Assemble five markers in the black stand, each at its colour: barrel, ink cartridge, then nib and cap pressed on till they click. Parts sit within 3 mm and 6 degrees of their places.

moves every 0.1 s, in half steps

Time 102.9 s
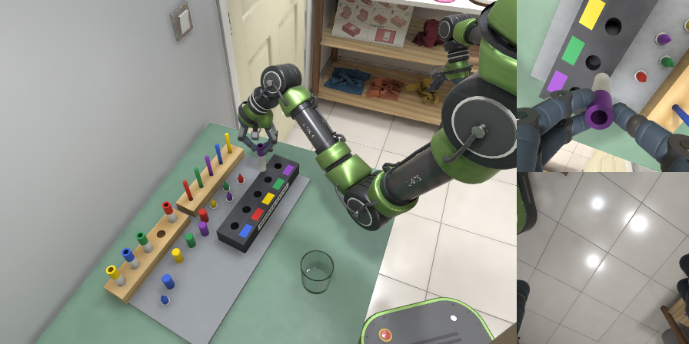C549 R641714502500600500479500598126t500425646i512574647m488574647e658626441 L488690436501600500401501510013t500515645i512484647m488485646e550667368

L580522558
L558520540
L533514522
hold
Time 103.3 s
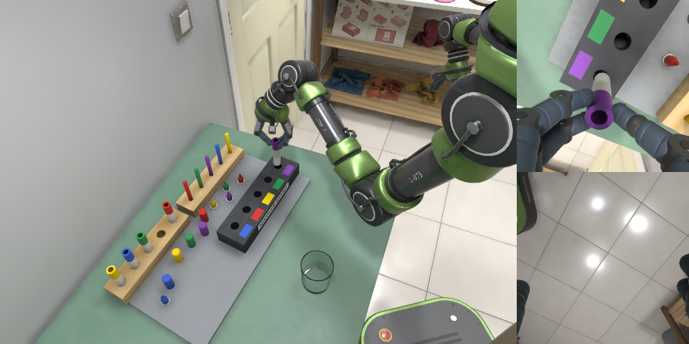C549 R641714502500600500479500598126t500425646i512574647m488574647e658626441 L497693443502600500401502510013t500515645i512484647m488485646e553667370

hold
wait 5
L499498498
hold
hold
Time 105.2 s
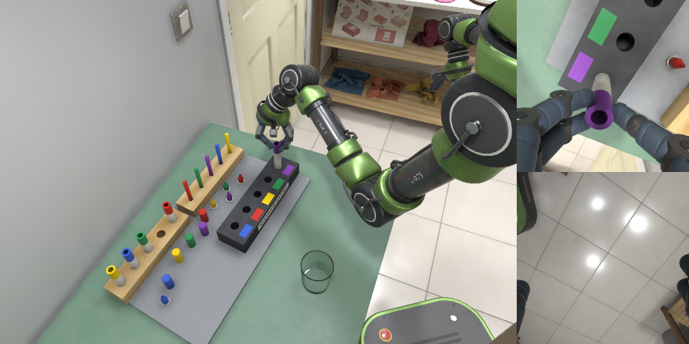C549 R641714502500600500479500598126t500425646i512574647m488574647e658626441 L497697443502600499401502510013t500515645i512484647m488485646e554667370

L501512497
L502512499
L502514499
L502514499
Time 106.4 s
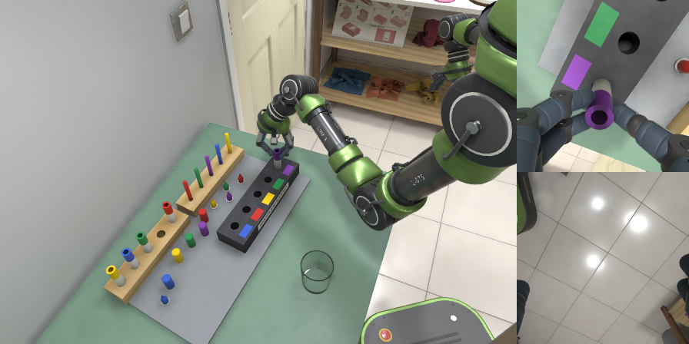C549 R641714502500600500479500598126t500425646i512574647m488574647e658626441 L497704443502600499401502510013t500515645i512484647m488485646e555668368

L501508497t500502500i500498500m500498500
Lt500503500i500497500m500497500
Lt500504500i500496500m500496500
Lt500508500i500493500m500492500
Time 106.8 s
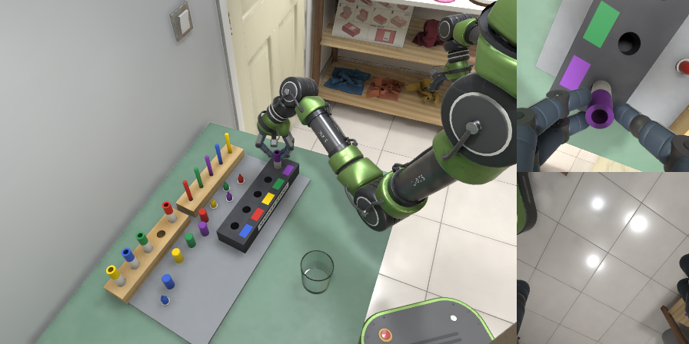C549 R641714502500600500479500598126t500425646i512574647m488574647e658626441 L497706443502600499401502510020t500519645i512481647m488482646e555668368

Lm500494500
hold
Lm500498500
L502492499
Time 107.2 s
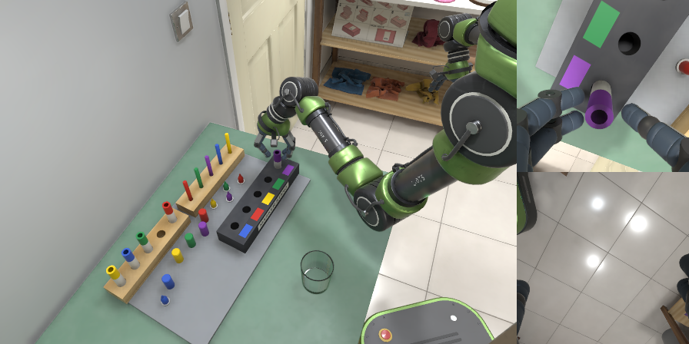C549 R641714502500600500479500598126t500425646i512574647m488574647e658626441 L497706443502600499401502510032t500525645i512476647m488476646e555668368

L502478499
L491462491
L472450476
L446448458500498500500
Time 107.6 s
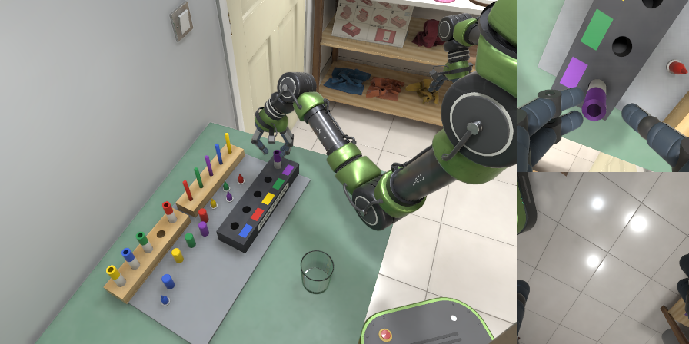C549 R641714502500600500479500598126t500425646i512574647m488574647e658626441 L495700441502600499401502510033t500525645i512475647m488476647e554668368

L420454437501498502500
L402466424501498502500
L391478416501498502500
L388484415501496502500
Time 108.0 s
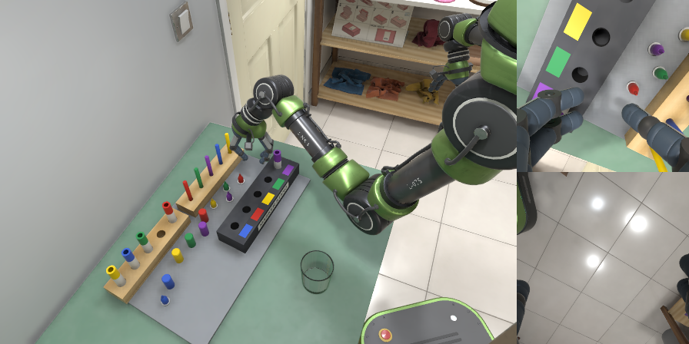C549 R641714502500600500479500598126t500425646i512574647m488574647e658626441 L479695430502600499400502509033t500525645i512475647m488476647e549667366

L388490413
L388494413
L387498411499498503500
L387498411
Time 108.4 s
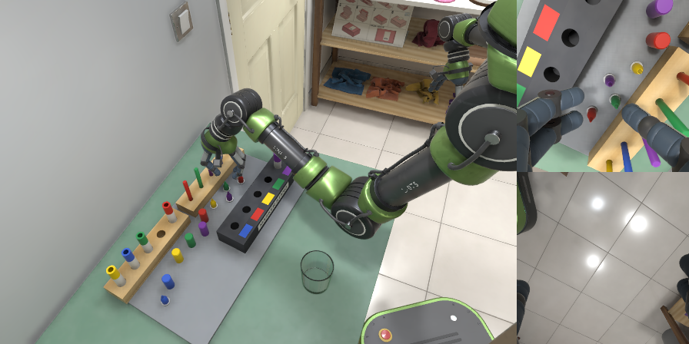C549 R640714502500600500479500598126t500425646i512574647m488574647e658626441 L460694416501600499400501508033t500525645i512475647m488476647e542666363

L387500411
L388502413502498504500
L388504413
L388506413
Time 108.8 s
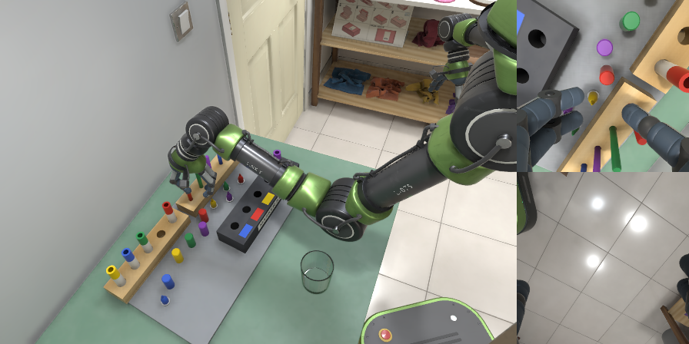C549 R640714502500600500479500598126t500425646i512574647m488574647e658626441 L441695402500600500400500507033t500525645i512475647m488475647e533663361

L388506413499496503500
L388508413
L388508413
L391510416502498504500
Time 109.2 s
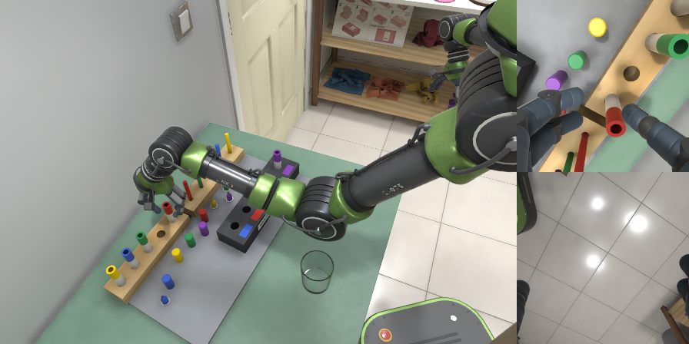C549 R640714502500600500479500598126t500425646i512574647m488574647e658626441 L423697389500600499400500505033t500525645i512475647m488475647e522658358

L398512421502498504500
L414512431502496504500
L436510447
L457506463
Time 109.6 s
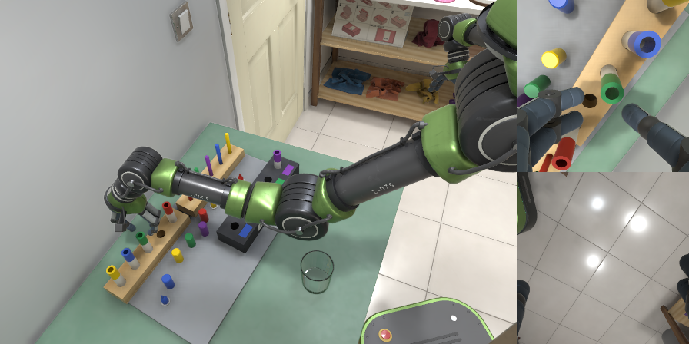C549 R640714502500600500479500598126t500425646i512574647m488574647e658626441 L409699378499600500400499504033t500525645i512475647m488475647e511651355

hold
hold
hold
hold
L502512499
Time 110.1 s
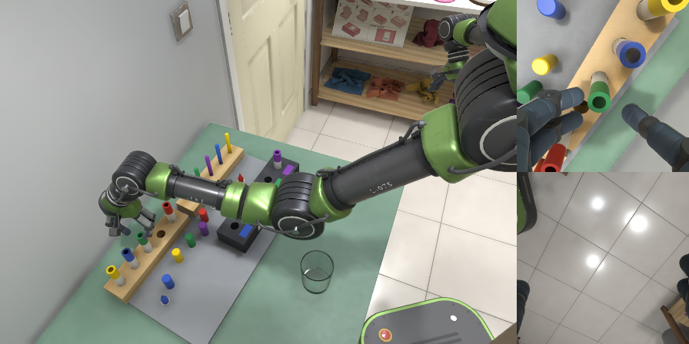C549 R641714502500600500479500598126t500425646i512574647m488574647e658626441 L407700377499600500400499503033t500525645i512475647m488475647e509649354

L504526498
L504534498
L504532498t500496500i500505500m500504500
L502522499m500505500
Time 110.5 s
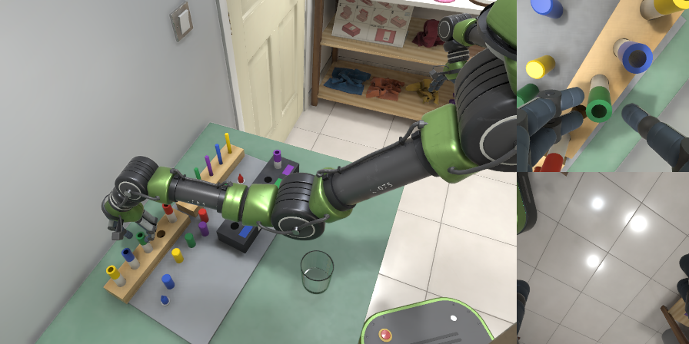C549 R640714502500600500479500598126t500425646i512574647m488574647e658626441 L407704377499600500400499503032t500525645i512476647m488476646e509649354

L502514499t500496500i500506500
L501504497t500496500i500506500m500505500
L503496496t500496500i500506500m500505500
L503482496t500496500i500506500m500505500
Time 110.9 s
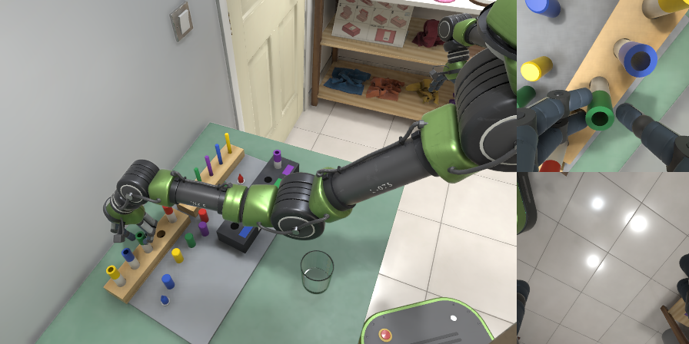C549 R640714502500600500479500598126t500425646i512574647m488574647e658626441 L407706377498600500400498503020t500520645i512483647m488482647e509649354

L504466500t500496500i500506500m500505500
L514442506t500501500i500506500m500505500
L530426516t500498499i500502499m500501499
L560428535t500494497i500504497m500503498
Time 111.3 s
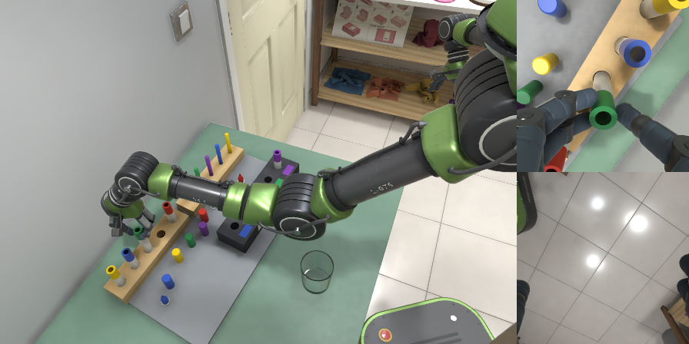C549 R640714502500600500479500598126t500425646i512574647m488574647e658626441 L408699377498600500400498503016t500520646i512487647m488486647e511650354

L589442554499500498500t500488496i500506497m500505498
L610458568i500507497m500507498
L620468575i500508497
L623476577501500497500m500508497
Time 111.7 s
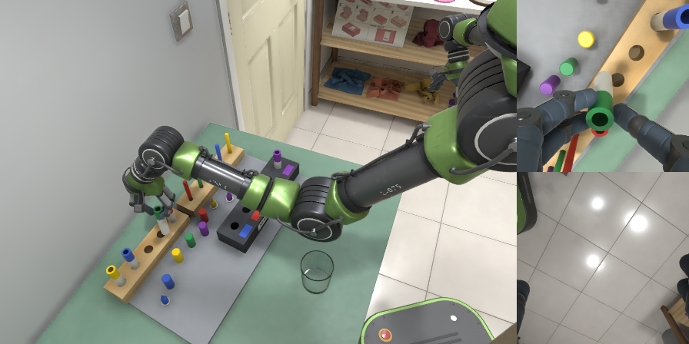C549 R641714502500600500479500598126t500425646i512574647m488574647e658626441 L423691387498600500400498503013t500516644i512487647m488485647e521657357

L624480579t500492497
L624486579500500496500
L626488578
L625490576
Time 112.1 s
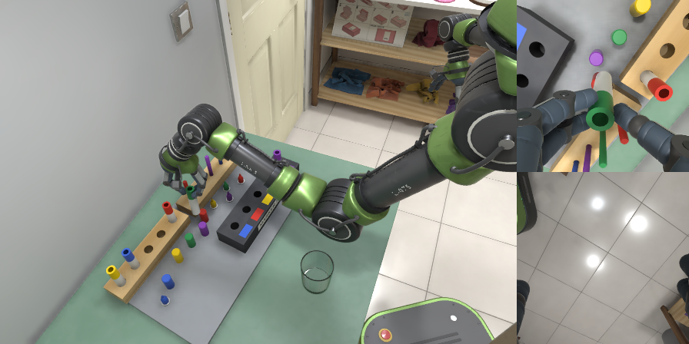C549 R640714502500600500479500598126t500425646i512574647m488574647e658626441 L443689400500600500400500503013t500516644i512487646m488485646e532663360

L625492576
L625496576
L626500578501500497500
L624504579
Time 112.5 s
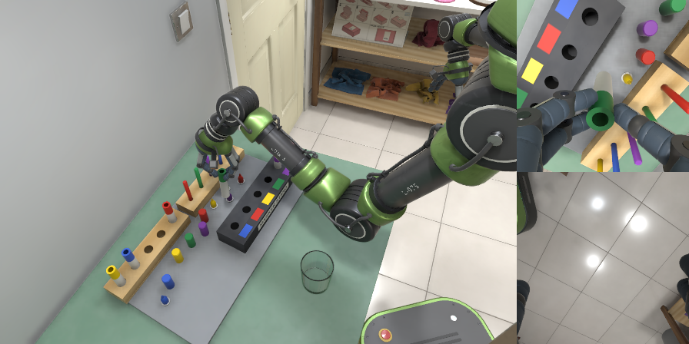C549 R640714502500600500479500598126t500425646i512574647m488574647e658626441 L463688413500600500400500503013t500516644i512487646m488485646e542666362

L623508577500500496500
L616514572
L604520565
L580520549
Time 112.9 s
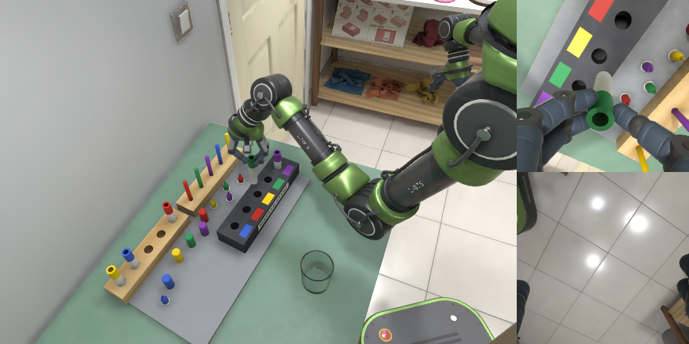C549 R641714502500600500479500598126t500425646i512574647m488574647e658626441 L482690426502600500400502503013t500516644i512487646m488485646e550668364

L557520534
L533514517
hold
hold
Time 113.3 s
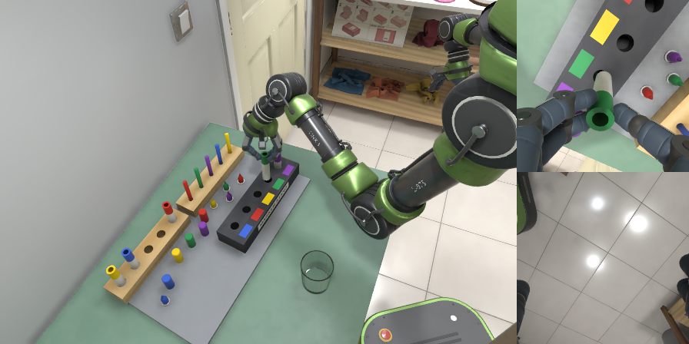C549 R641714502500600500479500598126t500425646i512574647m488574647e658626441 L489693430502600500400502503013t500516644i512487646m488485646e553669364

hold
hold
L504500498504500498500
L504504496505500497500
L506508495508500498500
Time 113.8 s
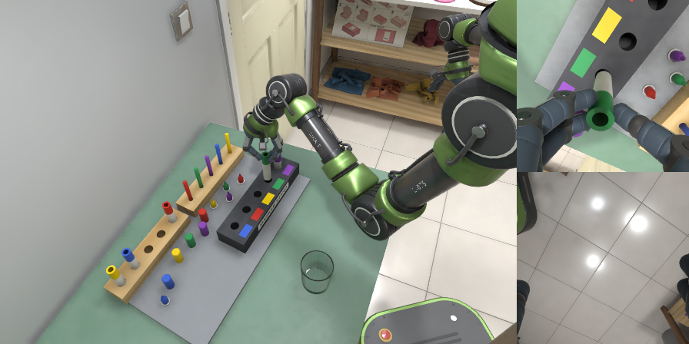C549 R641714502500600500479500598126t500425646i512574647m488574647e658626441 L489694430503600501400503503013t500516644i512487646m488485646e553669364

L504512494
L503514496
L501514497
L501512497
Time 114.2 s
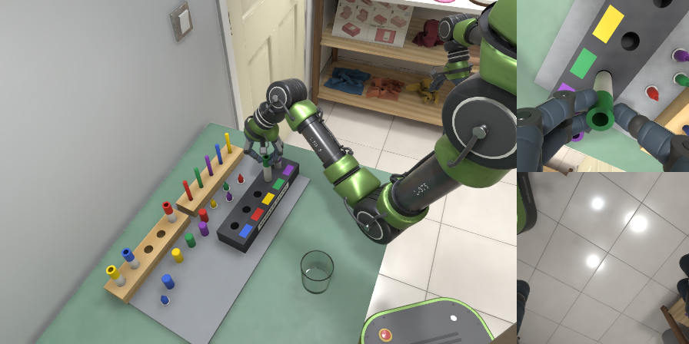C549 R641714502500600500479500598126t500425646i512574647m488574647e658626441 L490696430503600503400503503013t500516644i512487646m488485646e554670362

L501512497
L501512497
L502514499
L502514499
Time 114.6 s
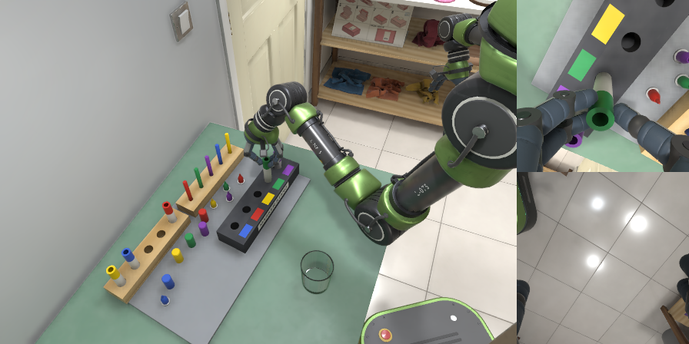C549 R641714502500600500479500598126t500425646i512574647m488574647e658626441 L490699430503600503400503503013t500516644i512487646m488485646e554670361

L502514499
L501514497
L503514496
L503514496
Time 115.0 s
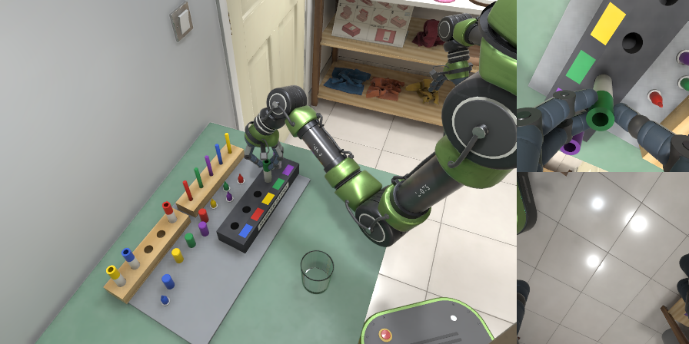C549 R641714502500600500479500598126t500425646i512574647m488574647e658626441 L490701430503600503400503503013t500516644i512487646m488485646e555670361

L502512499m500509497
L502512499
L502514499
L501514497t500496499i500504499m500504499
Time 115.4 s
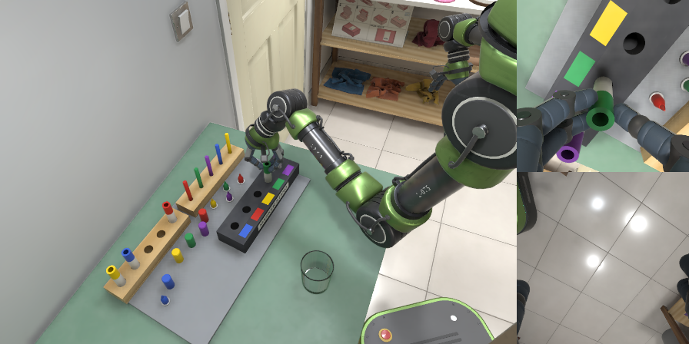C549 R641714502500600500479500598126t500425646i512574647m488574647e658626441 L490704430503600503400503503013t500516644i512487646m488485646e555670360

L501514497t500499500i500500501m500499500
L501510497t500501500i500498500m500498500
Lt500503500i500497500m500497500
Lt500504500i500497499m500497500
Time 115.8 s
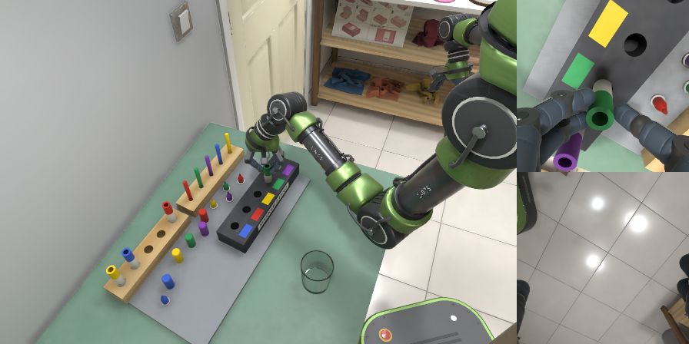C549 R641714502500600500479500598126t500425646i512574647m488574647e658626441 L490706430503600503400503503018t500518645i512484647m488482647e556670359

Lt500508500i500490500m500492500
Li500491500m500493500
L502498499t500504501m500495500
L502496499
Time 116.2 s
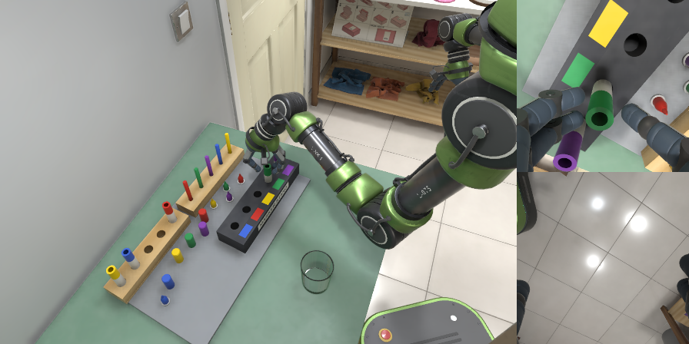C549 R641714502500600500479500598126t500425646i512574647m488574647e658626441 L490706430503600503400503503032t500525645i512476647m488476647e556670359

L502484499i500499500
L498470496
L480456483
L458448465500498500500i500501500m500501500
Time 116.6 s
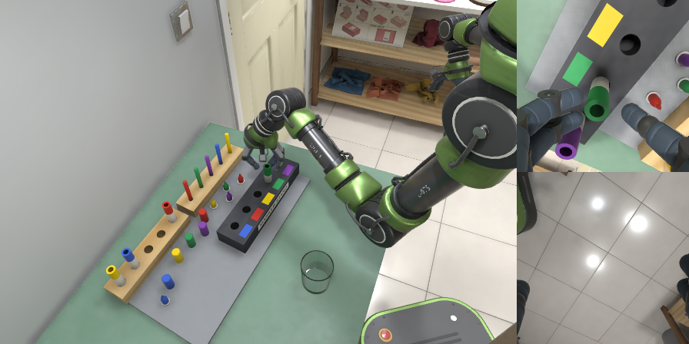C549 R641714502500600500479500598126t500425646i512574647m488574647e658626441 L488701429503600504400503503033t500525646i512475647m488475647e555670360

L431452443498496501500
L412462425499494503500
L399474414
L393482410499496503500
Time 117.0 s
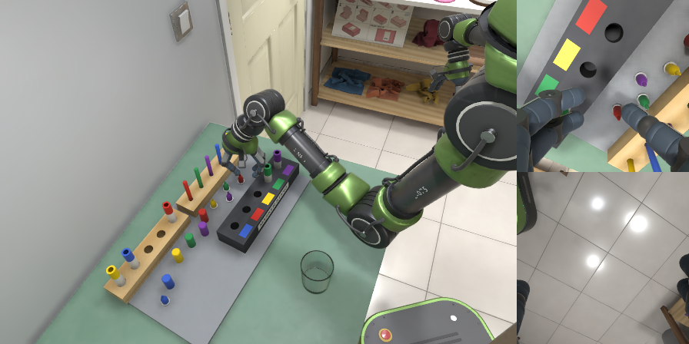C549 R641714502500600500479500598126t500425646i512574647m488574647e658626441 L474695417502600503400502501032t500525646i512476647m488476647e550669360

L390488409499496503500
L390492409496496502500
L390494409497496504500
L393496410499496503500
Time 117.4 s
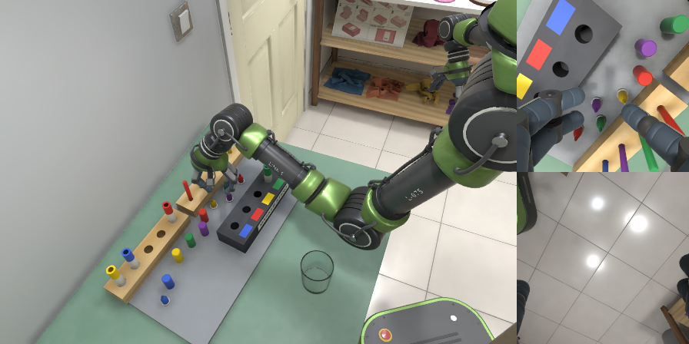C549 R640714502500600500479500598126t500425646i512574647m488574647e658626441 L456694403502600502400502499032t500525646i512476647m488476647e542667358

L391498411499496503500
L392500408499496503500
L390500409499496503500
L390502409499496503500
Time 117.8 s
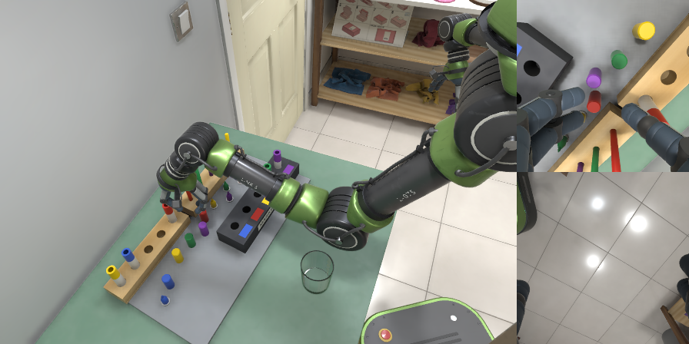C549 R640714502500600500479500598126t500425646i512574647m488574647e658626441 L438695389501600502400501496032t500525646i512476647m488476647e532664356

L393504410499496503500
L393504410499496503500
L393506410497496504500
L392506408497496504500
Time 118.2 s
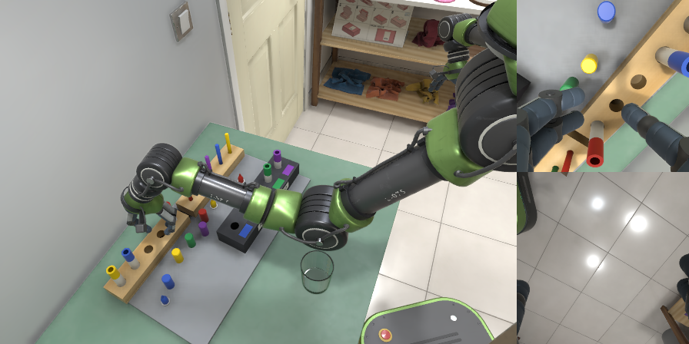C549 R640714502500600500479500598126t500425646i512574647m488574647e658626441 L420696374500600501400500494032t500525646i512476647m488476647e521658353

L392508408499494503500
L395508409499494503500
L401510417500494504500
L412510425
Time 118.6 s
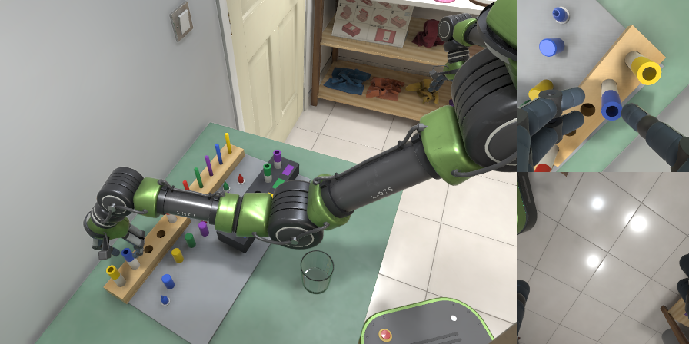C549 R640714502500600500479500598126t500425646i512574647m488574647e658626441 L402698360500600501400500491032t500525646i512476647m488476647e507648349

L430510441499496503500
L451506455
L474504475499498503500
hold
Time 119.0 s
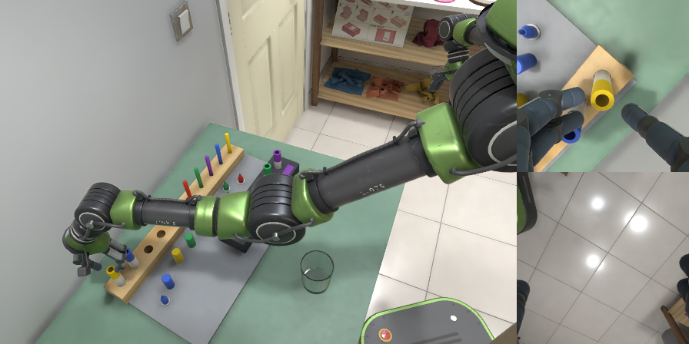C549 R640714502500600500479500598126t500425646i512574647m488574647e658626441 L394700354499600500401499490032t500525646i512476647m488476647e499639346

L497498495
hold
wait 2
L504512498
L504526498
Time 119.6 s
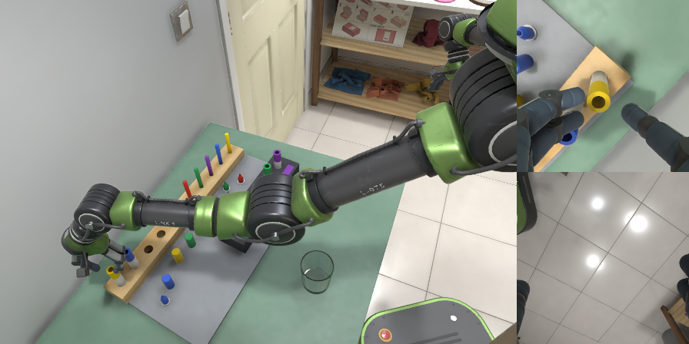C549 R640714502500600500479500598126t500425646i512574647m488574647e658626441 L393700353498600500401498490032t500525646i512476647m488476647e498639346

L504534498
L504532498t500495500i500505500m500505500
L504522498t500494500i500506500
L504512498t500494500m500505500
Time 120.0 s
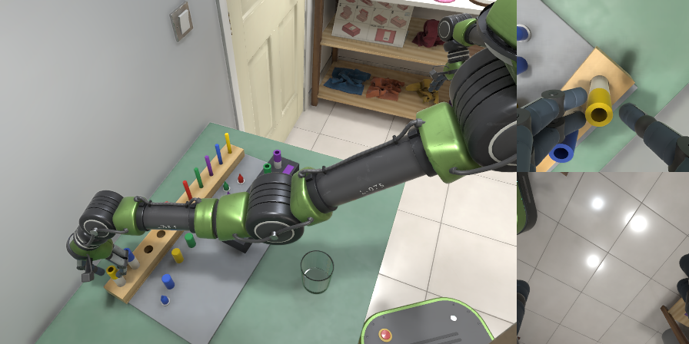C549 R640714502500600500479500598126t500425646i512574647m488574647e658626441 L394706353498600500401498490025t500522646i512479647m488479647e498638346

Lt500494500i500506500m500506500
L504496498t500494500i500506500m500505500
L504482498t500494500i500506500m500506500
L505466497t500498499i500501499m500501499
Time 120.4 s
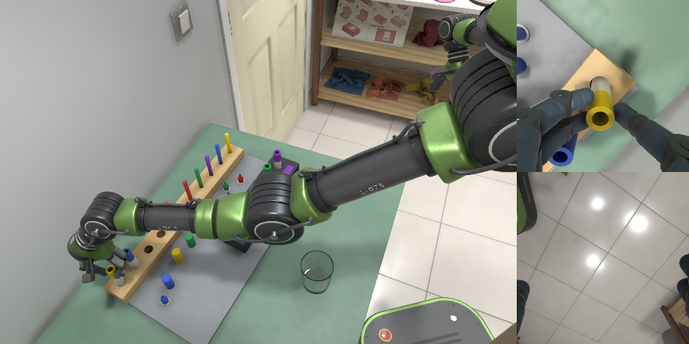C549 R640714502500600500479500598126t500425646i512574647m488574647e658626441 L394706353498600500401498490015t500517646i512484647m488484647e498639346

L516444496t500495497i500504498m500504498
L535430498t500491496i500507497m500507497
L567432514t500488495i500509497m500509497
L596442535499500498500t500490496m500509497
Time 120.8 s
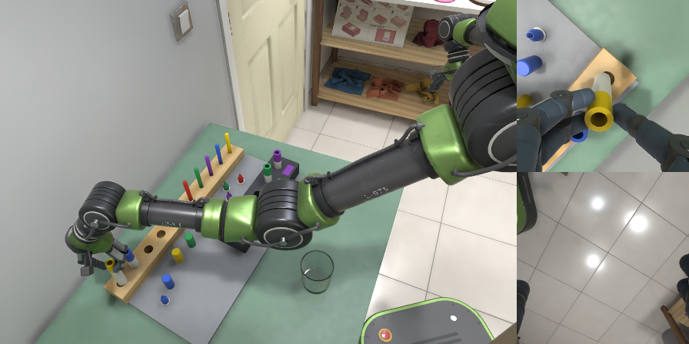C549 R640714502500600500479500598126t500425646i512574647m488574647e658626441 L398697353498600500401498489013t500515645i512485647m488484647e503644346

L617458556
L623468568500500496500
L624476579
L620482584
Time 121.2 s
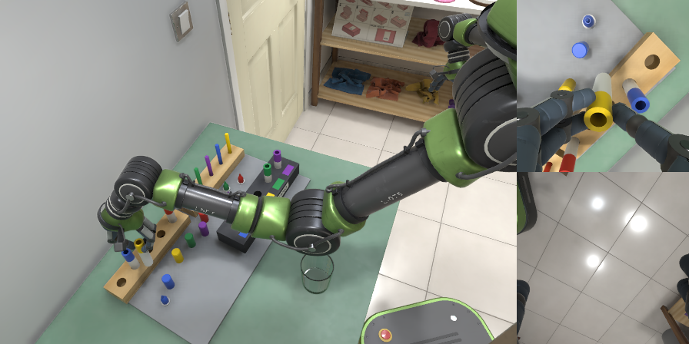C549 R641714502500600500479500598126t500425646i512574647m488574647e658626441 L416691364499600500401499490013t500515645i512485647m488484647e517656349

L619486586
L618488589501500497500
L618490589
L616490590501500497500
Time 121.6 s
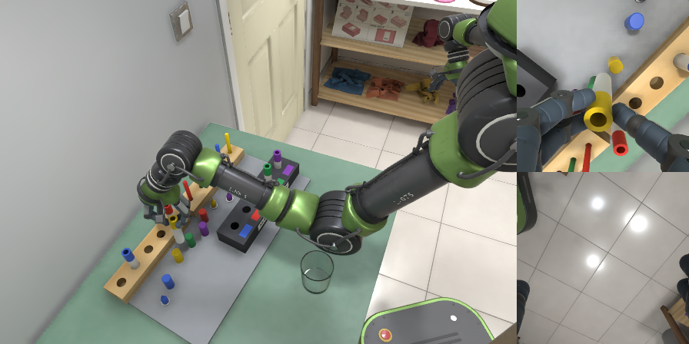C549 R640714502500600500479500598126t500425646i512574647m488574647e658626441 L435689378499600500401499490013t500515645i512485647m488484647e530663353

L614494591
L614496591501500497500
L613498593
L613500593
